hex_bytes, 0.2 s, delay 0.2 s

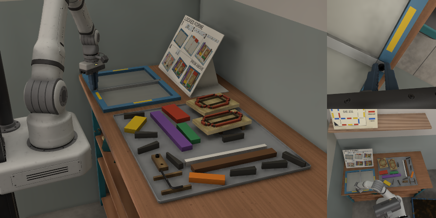R -315 659 1615, 0 100 -1, -59 -1 -81, 11. Base. Camera 692, 0 43 90, 100 1 0

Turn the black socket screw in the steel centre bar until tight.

8008008007FD7FE909F0B800800800
